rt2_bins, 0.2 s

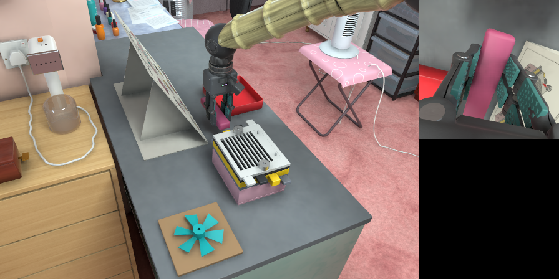R 906 -241 65, -1 0 -100, 37 93 0, 33. Base. Camera 331 394 705, 52 -55 -65, -71 -70 2

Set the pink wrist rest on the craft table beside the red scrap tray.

0 130 128 107 128 128 128 255 128 128 128
